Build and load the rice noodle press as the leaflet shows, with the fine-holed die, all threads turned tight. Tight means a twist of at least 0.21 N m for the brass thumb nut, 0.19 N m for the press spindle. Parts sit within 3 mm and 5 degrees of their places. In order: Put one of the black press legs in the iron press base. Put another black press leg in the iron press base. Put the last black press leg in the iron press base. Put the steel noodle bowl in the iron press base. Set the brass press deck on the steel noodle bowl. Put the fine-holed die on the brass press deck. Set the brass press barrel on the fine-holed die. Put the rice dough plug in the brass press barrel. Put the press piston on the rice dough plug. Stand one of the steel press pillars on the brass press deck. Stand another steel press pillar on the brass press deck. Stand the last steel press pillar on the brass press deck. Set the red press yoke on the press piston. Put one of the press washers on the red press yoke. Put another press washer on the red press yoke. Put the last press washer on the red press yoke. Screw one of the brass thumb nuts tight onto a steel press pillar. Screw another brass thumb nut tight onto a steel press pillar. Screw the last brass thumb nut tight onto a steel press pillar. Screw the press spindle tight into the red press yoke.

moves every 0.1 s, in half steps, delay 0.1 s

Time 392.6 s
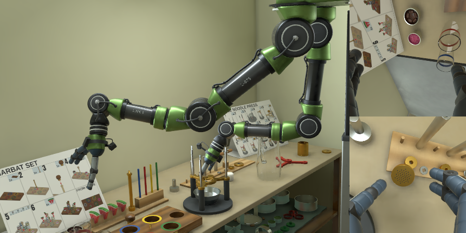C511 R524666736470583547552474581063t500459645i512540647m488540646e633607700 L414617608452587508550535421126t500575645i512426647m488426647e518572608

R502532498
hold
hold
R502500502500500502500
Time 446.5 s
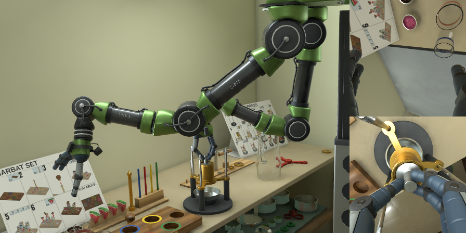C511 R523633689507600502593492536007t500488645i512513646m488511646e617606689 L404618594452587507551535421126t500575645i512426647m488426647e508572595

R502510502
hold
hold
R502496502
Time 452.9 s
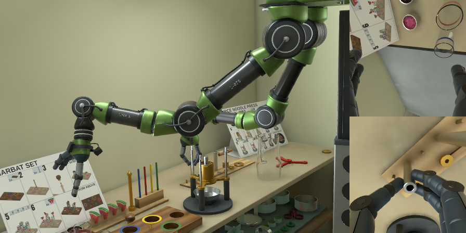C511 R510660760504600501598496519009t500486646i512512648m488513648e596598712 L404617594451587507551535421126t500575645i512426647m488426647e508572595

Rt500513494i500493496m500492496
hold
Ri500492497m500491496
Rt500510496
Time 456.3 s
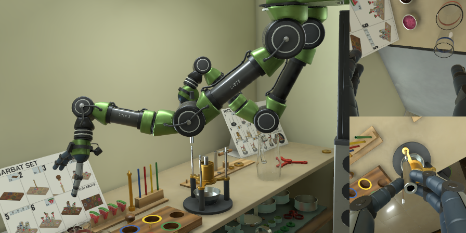C511 R510598703505600502593495536006t500488645i512511646m488511647e589598696 L404618594452587508551535421126t500575645i512426647m488426647e508572595

R500506512
R499508510502500498500
R501510508
R501512506
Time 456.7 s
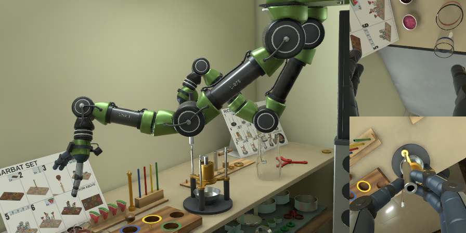C511 R510600705506600503593494536006t500488645i512511646m488511647e589598696 L404618594452587507551535421126t500575645i512426647m488426647e508572595

R502512504
R502512502
R504512499
R504512499
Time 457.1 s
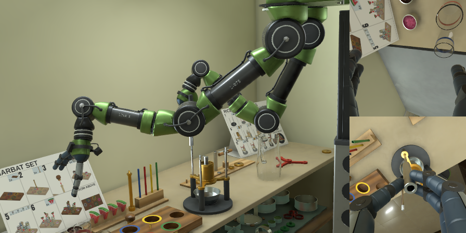C511 R509602705506600503593493536006t500488645i512511646m488511647e589598696 L404618594451587508551535421126t500575645i512426647m488426647e508572595

R504510499
hold
R502502502
hold
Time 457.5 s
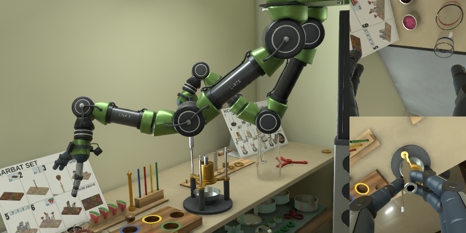C511 R510604705506600503593493536006t500488645i512511646m488511647e591599696 L404618594452587508551535421126t500575645i512426647m488426647e508572595

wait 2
R504506499
R504516499
R504524499
R504530501
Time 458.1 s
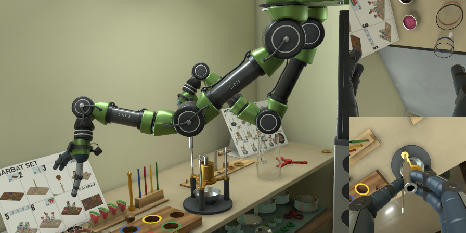C511 R509605705506600503593493536006t500488645i512511646m488511647e591599696 L404618594452587507551535421126t500575645i512426647m488426647e508572595

R504544501
R502556502
R502570502
R502578502
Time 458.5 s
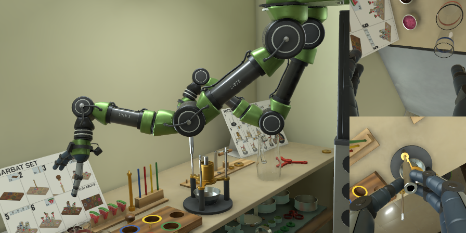C511 R509612705506600503593493536006t500488645i512511646m488511647e595600695 L404618594452587508551535421126t500575645i512426647m488426647e508572595

R504582501
R504582501
R504572499
R504560501
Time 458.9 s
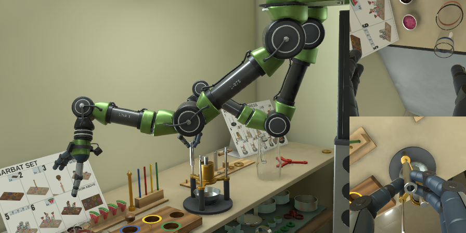C511 R509625705506600503593493536006t500488645i512511646m488511647e600602694 L404618594452587508551535421126t500575645i512426647m488426647e508572595

R502542502
R504530501
hold
hold
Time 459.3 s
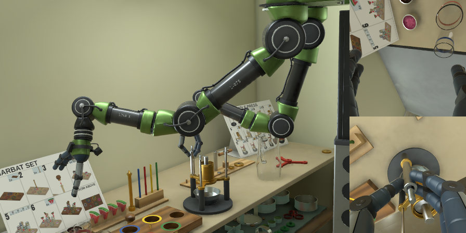C511 R509634705506600503593493536006t500488645i512511646m488511647e603603693 L404618594452587508551535421126t500575645i512426647m488426647e508572595

R502500502
hold
hold
Rt500505498i500496498m500495498
Rt500499500i500499500m500499500
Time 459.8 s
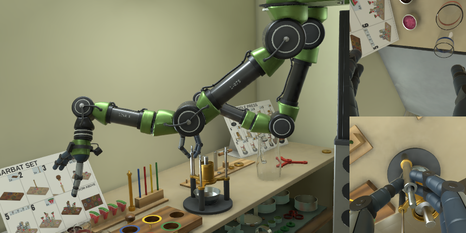C511 R509635705506600503593493536006t500488645i512511646m488511647e604603693 L404618594452587508551535421126t500575645i512426647m488426647e508572595

Rt500498500i500502500m500501500
Rt500498500i500503500m500503500
Rt500497500i500504500m500504500
R502500500t500494500i500507500m500507500
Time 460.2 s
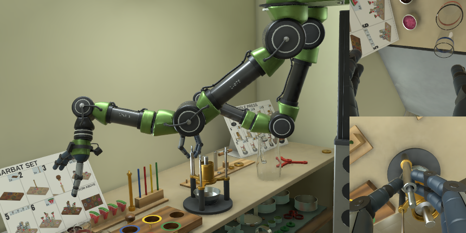C511 R510635705506600503593493536011t500485645i512513647m488514647e604603693 L404618594451587508551535421126t500575645i512426647m488426647e508572595

hold
hold
Rm500501500
hold
R504490501
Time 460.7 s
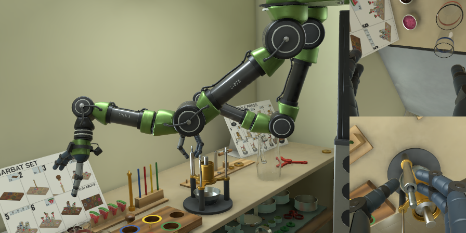C511 R509635705506600503593493536023t500479645i512519647m488520647e604603693 L404618594452587508551535421126t500575645i512426647m488426647e508572595

R504476501
R502456502
R502438500
R507432521500508500500
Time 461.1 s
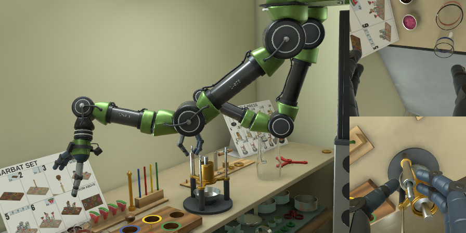C511 R509631705506600503593493536023t500479645i512520647m488519647e603603693 L404618594451587507551535421126t500575645i512426647m488426647e508572595

R515440557500524500500
R525466602500538500500
R534496639500546502500
R541524662500548502500
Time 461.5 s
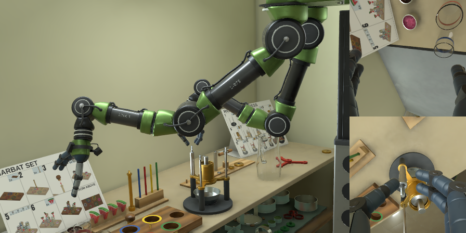C511 R511622715506600502597494523023t500479645i512520647m488519647e601602696 L404618594452587508551535422126t500575645i512426647m488426647e508572595

R544540670500548502500
R544550670500548502500
R542554670500546502500
R539558666500546502500
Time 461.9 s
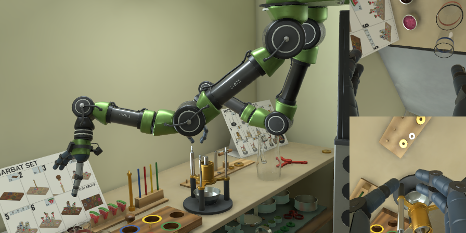C511 R518628742505600500600495496023t500479645i512520647m488519647e603602701 L404617594451587507551535421126t500575645i512426647m488426647e508572595

R539562662502546502500
R537568646502544502500
R532568625502540502500
R524566590502532500500
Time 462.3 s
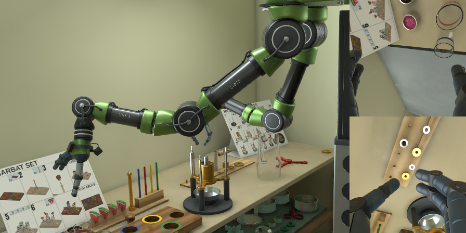C511 R524639768505600498596495471023t500479645i512520647m488519647e603601709 L404617594451587507551535421126t500575645i512426647m488426647e508572595

R515558553502522502500
R507544523
hold
R502510500
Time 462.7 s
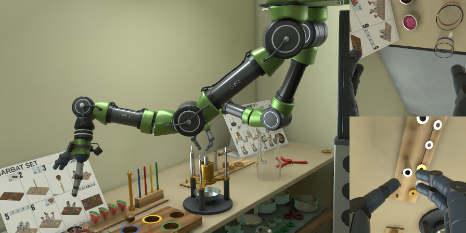C511 R526648777504600498591496460023t500479645i512520647m488519647e603600712 L404617594451587507551535421126t500575645i512426647m488426647e508572595

hold
hold
hold
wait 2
R502516500500500498500
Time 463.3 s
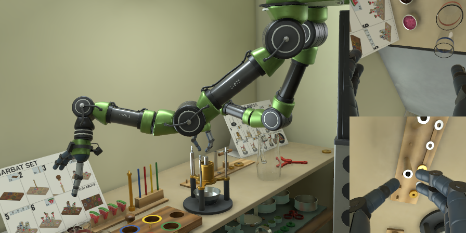C511 R526649777504600499591496460023t500479645i512520647m488519647e603600712 L404617594451587507551535421126t500575645i512426647m488426647e508572595

R502532500
R502548500
R500552500
R502548500
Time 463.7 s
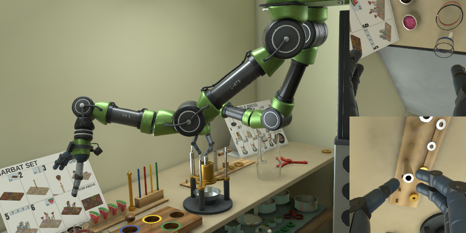C511 R526654777505600498591495460023t500479645i512520647m488519647e603600712 L404617594451587507551535421126t500575645i512426647m488426647e508572595

R502538500
hold
hold
R502502500
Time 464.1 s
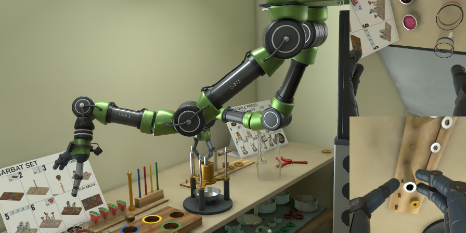C511 R526660777505600498591495460023t500479645i512520647m488519647e603600712 L404617594451587507551535421126t500575645i512426647m488426647e508572595

hold
hold
hold
Rt500504500i500495500m500494500
hold
